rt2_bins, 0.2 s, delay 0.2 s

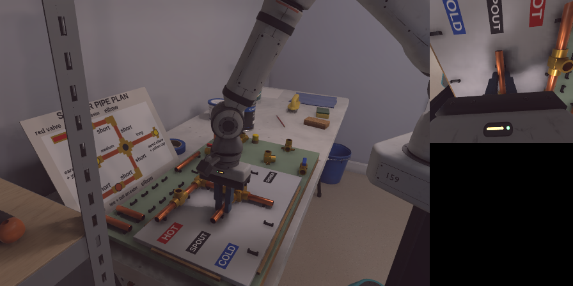R 486 -256 71, 0 0 -100, 52 -85 0, 14. Base. Camera 832 246 509, -49 -77 -40, -85 52 3

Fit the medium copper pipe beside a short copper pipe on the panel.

0 125 126 128 128 128 128 254 128 128 128
